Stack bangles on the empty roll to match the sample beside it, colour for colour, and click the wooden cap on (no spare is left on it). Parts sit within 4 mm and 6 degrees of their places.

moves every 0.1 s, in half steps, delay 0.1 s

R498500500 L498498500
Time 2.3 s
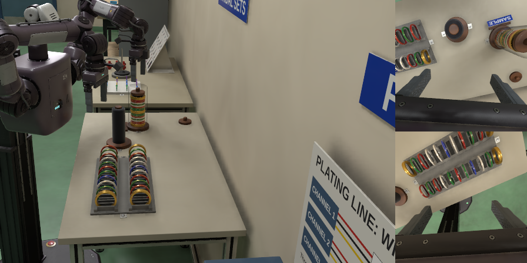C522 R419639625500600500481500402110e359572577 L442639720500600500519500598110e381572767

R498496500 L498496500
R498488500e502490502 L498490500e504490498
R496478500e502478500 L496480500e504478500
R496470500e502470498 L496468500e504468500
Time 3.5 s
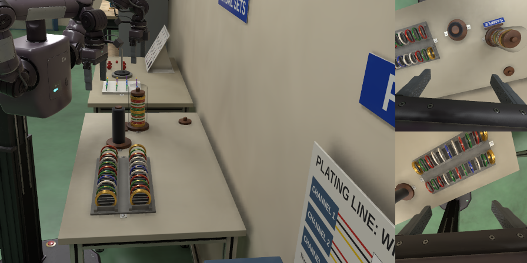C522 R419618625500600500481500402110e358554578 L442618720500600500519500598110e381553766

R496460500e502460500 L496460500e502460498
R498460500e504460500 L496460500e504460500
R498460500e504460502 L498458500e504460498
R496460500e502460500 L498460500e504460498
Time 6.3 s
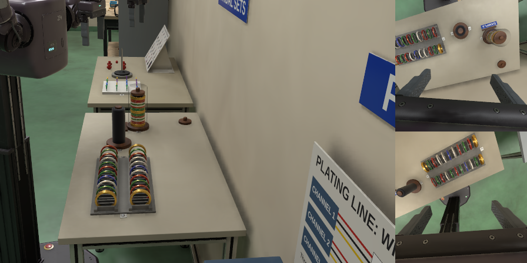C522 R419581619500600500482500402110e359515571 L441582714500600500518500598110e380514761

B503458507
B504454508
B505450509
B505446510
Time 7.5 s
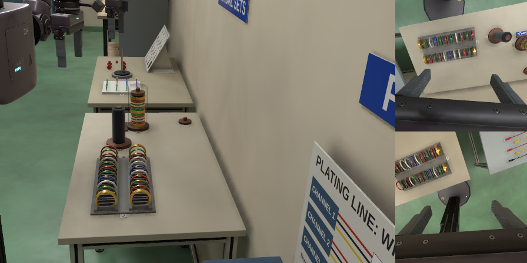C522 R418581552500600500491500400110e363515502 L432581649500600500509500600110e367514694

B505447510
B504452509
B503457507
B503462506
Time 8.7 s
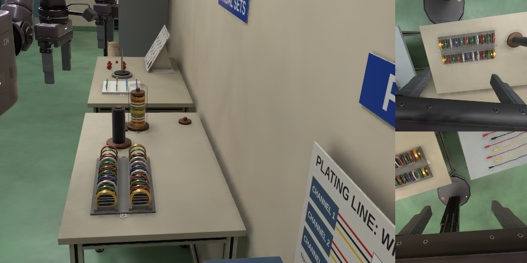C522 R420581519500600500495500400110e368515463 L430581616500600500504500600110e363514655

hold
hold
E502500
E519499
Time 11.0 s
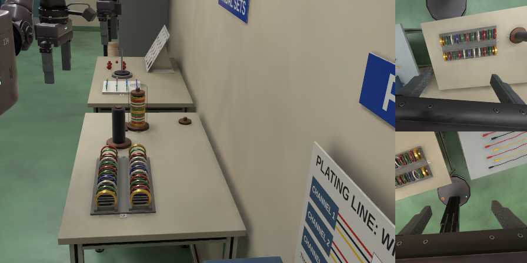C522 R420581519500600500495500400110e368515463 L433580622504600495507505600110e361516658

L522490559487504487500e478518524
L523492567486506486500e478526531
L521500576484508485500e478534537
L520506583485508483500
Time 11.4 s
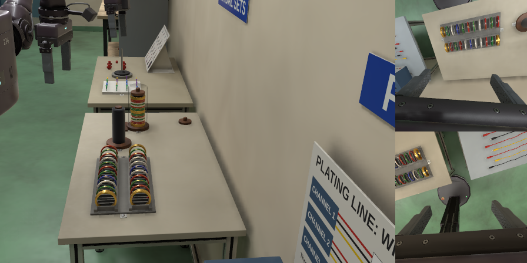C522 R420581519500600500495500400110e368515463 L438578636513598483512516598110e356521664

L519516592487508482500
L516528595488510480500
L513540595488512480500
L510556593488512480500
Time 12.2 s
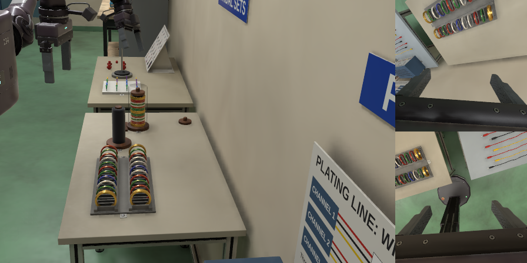C522 R420581519500600500495500400110e368515463 L445601676533585460537528589110e348546682

L503620541501522486500e520574523
L503624528503526487500e526568518
L503624512506528489500e533564513
L500626500508530491500e535566510
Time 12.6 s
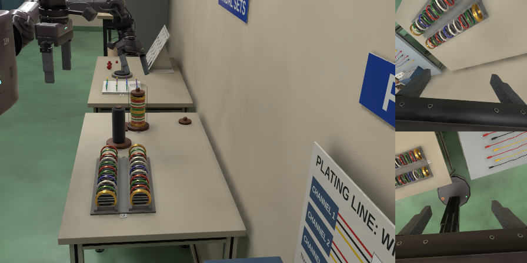C522 R420581519500600500495500400110e368515463 L446628685533582454556523580110e352562687

L499620492509534492500e541560507
L501614486511536493500e547552502
L498608480511534493500
L498596480512534494500e542548495
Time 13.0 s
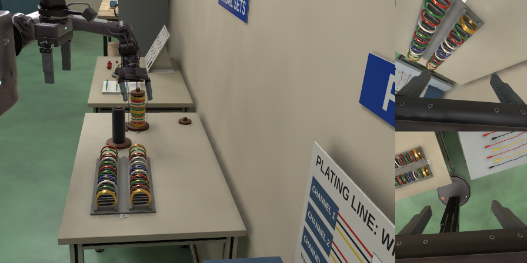C522 R420581519500600500495500400110e368515463 L447655683525583451576515564110e360574689

L498584480512536494500e546538494
L499572482513536493500e545528492
L497568485515536494500e543524491
L496558486513532497500e540520486
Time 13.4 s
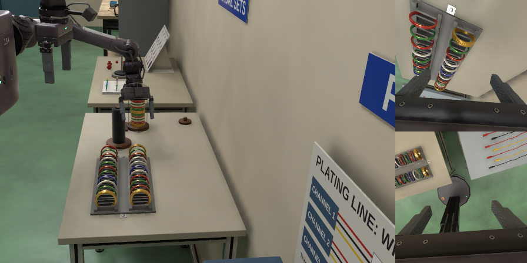C522 R420581519500600500495500400110e368515463 L447673679516587453591506541110e369582687

L498544490512526497500e537516492
L496536492510522498500e530512491
L498526496510520498500e528508491
L498518496507516498500
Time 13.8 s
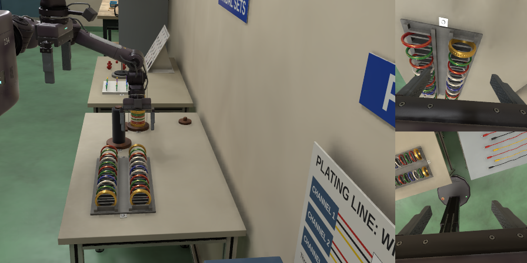C522 R420581519500600500495500400110e368515463 L447683677509590457597501523110e376586685

L497510497504510498500
L497504497503504500500
L498500499
hold
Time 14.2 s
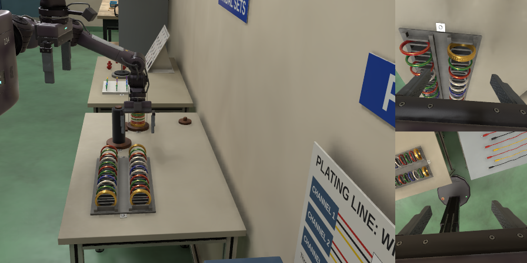C522 R420581519500600500495500400110e368515463 L447685677507591460599500516110e379586685

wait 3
L495496496
L494494495
hold
hold
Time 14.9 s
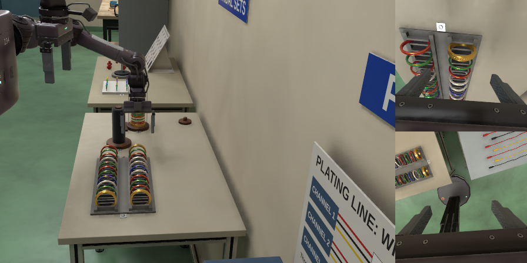C522 R420581519500600500495500400110e368515463 L447685677507591460599500516110e378586685

hold
L498526499500500500476
L498552499
L497564497
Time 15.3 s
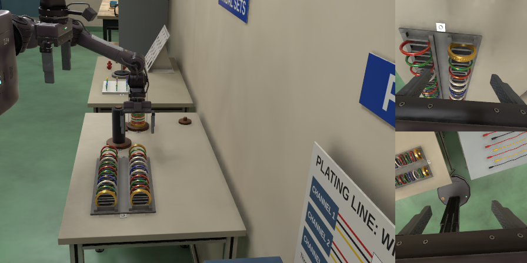C522 R420581519500600500495500400110e368515463 L447687677507591460599500517110e379587684

L497562497
L497558497
L496550499
L497540497
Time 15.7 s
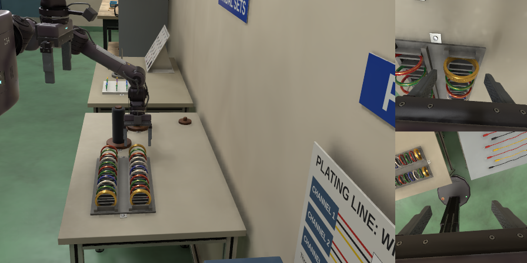C522 R421581519500600500495500400110e368515463 L447701677506591459599501516086e384594681

L497530497
L498516499501500498500
hold
hold
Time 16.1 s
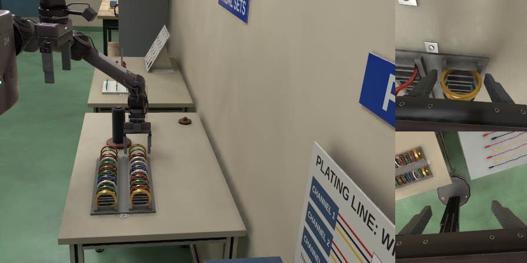C522 R420581519500600500495500400110e368515463 L447709677507591460599500516086e387598678

hold
L498498499500500500478
hold
hold
hold
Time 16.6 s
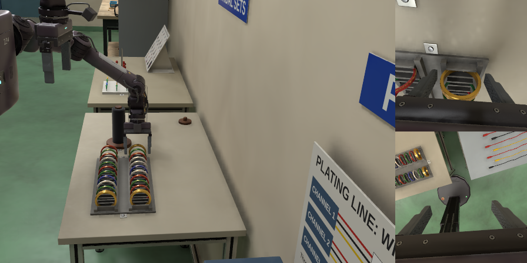C522 R420581519500600500495500400110e368515463 L447709677507591460599500516086e387598678

hold
hold
L497492497
L497470497501500498492
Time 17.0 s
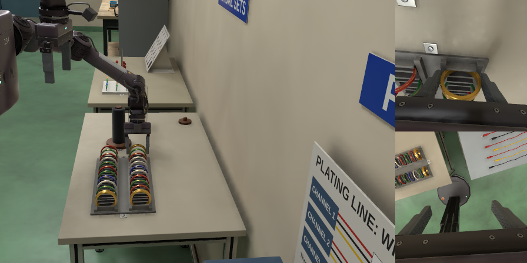C522 R420581519500600500495500400110e368515463 L447709677507591460599500516070e387598678

L497450497504502498500
L497444497512508494500
L498448499520514488500
L498448499524518486500
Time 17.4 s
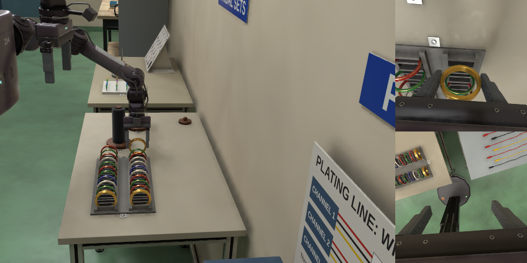C522 R420581519500600500495500400110e368515463 L447701677508593464599497514070e382592682

L500446500527520486500
L500446500528520487500
L500446500528520484500
L500448500528518484500
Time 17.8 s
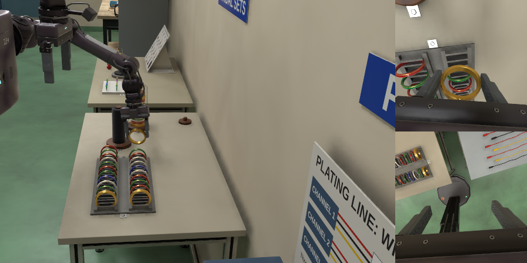C522 R420581519500600500495500400110e368515463 L447689678514597482599485497070e372584687

L500448500528518484500
L497446503527520486500
L495446506527520486500
L490452512528520484500
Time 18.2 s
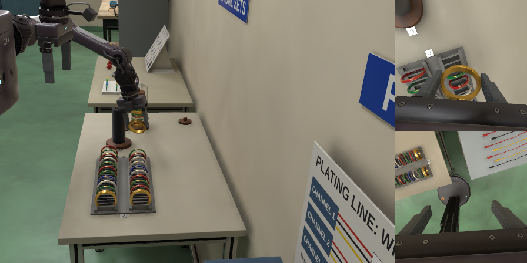C522 R420581519500600500495500400110e368515463 L448678678524597500595476478070e363579688

L485456522528520484500
L479464529530518485500e450482501
L477470532528518484500
L474478536528520484500
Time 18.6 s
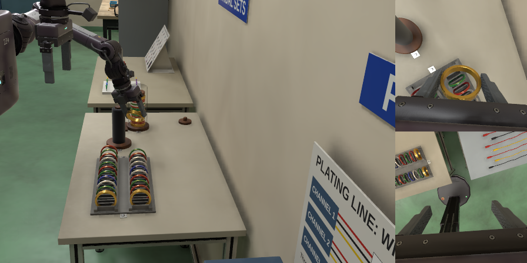C522 R420581519500600500495500400110e368515463 L445668683537592516587473459070e353574689

L472486539527520486500
L473490540527520486500
L473492540528520484500
L472494539529518483500
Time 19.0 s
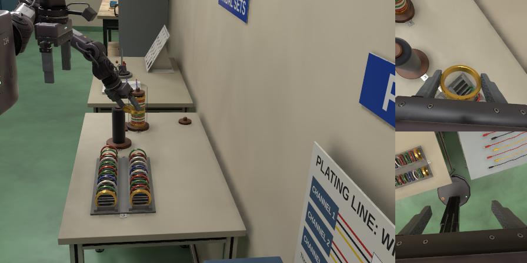C522 R420581519500600500495500400110e368515463 L439665692550582528576474441070e341568687

L472494539528518484500
L472496539528520484500e481484492
L472496539528520484500e491492495
L472498539529520483500e503496500
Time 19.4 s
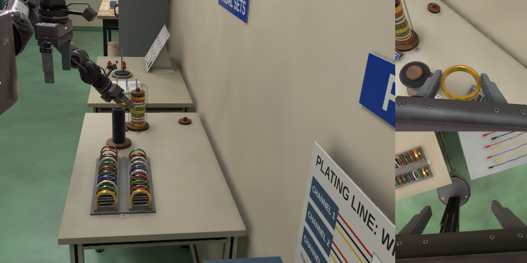C522 R420581519500600500495500400110e368515463 L434665701563569536564480425070e335563685

L474500538528520484500
L477502535525518484500
L478502531524516486500
L479502527521514486500
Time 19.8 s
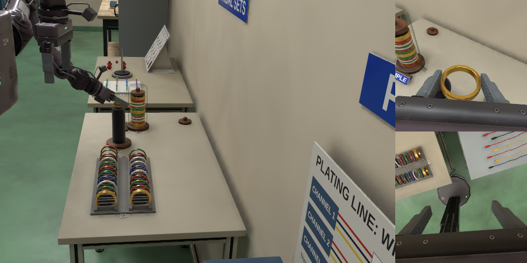C522 R420581519500600500495500400110e368515463 L428665710576553538550491414070e337563685

L480502522517510488500
L482504519512508494500
L484504520508504496500
L490502512
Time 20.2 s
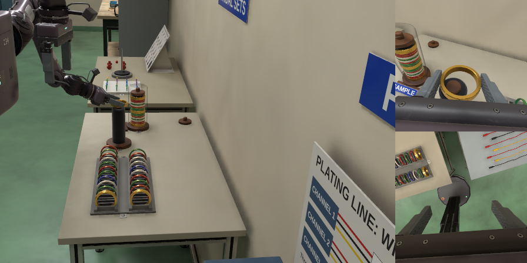C522 R420581519500600500495500400110e368515463 L424666716582542538542499409070e341566687

hold
L497496497500500500500
L497496497
hold
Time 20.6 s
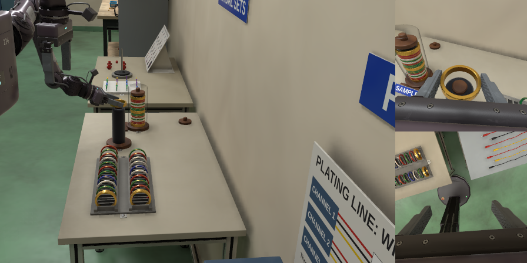C522 R420581519500600500495500400110e368515463 L423667717583541538541500409070e342567687

hold
hold
L498498499
L498498499
L498498499
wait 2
L497508497
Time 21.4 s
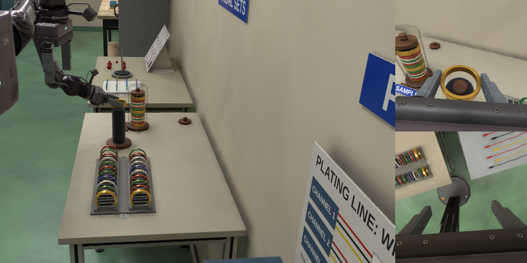C522 R420581519500600500495500400110e368515463 L423667718583541538541500409070e343567687

L497518497
L498528499e538520507
L498536499e548528508
L498546496e550538504
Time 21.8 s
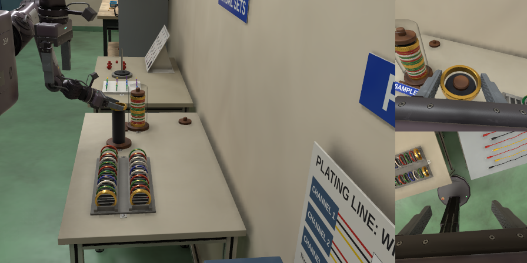C522 R420581519500600500495500400110e368515463 L423672718583541537541500409070e347570688

L498556496
L497570497
L498580499
L496588499e544586484
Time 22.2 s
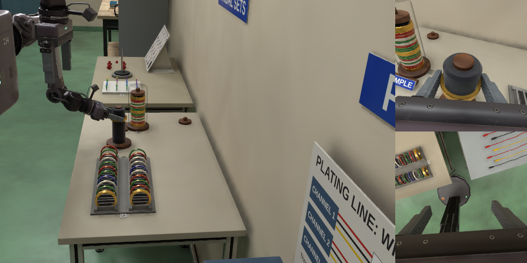C522 R420581519500600500495500400110e368515463 L423686718583541537541500409070e358582689

L497588497
L496576499
L500558497
L497544497
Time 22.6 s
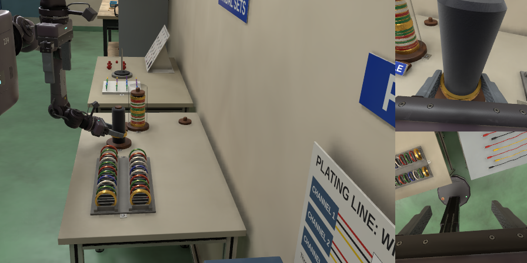C522 R420581519500600500495500400110e368515463 L423705718583541537541500409070e366601684

L497532497500500503516
L497514497
L498502499500500500500
hold
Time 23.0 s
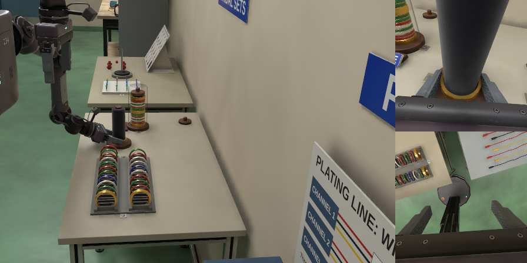C522 R420581519500600500495500400110e368515463 L423711718583542537541500409070e367608681

hold
hold
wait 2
L473484486500498500500
L448474476496496502500
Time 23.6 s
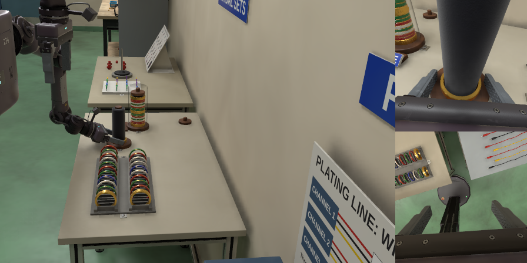C522 R420581519500600500495500400110e368515463 L423711718583541537541500409086e367608681

L445474479488490506500
L460478483478482511500
L473478479476480514500
L482476475474480513500
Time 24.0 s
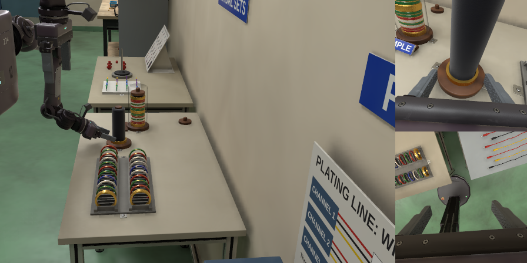C522 R420581519500600500495500400110e368515463 L413706714578549540549494413086e364597686

L490474471473480514500
L495472471473480514500
L498470470474480513500
L499472469474478513500
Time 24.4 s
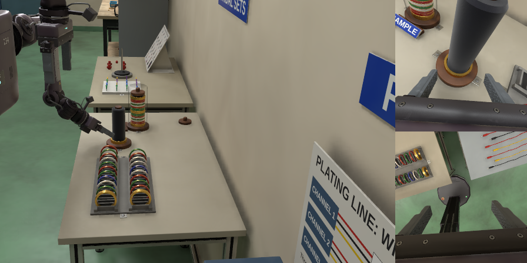C522 R421581519500600500495500400110e368515463 L410700708565564540563484424086e358580689

L504472470473478514500
L507474469473480514500
L506476467473480514500
L506478467475480516500
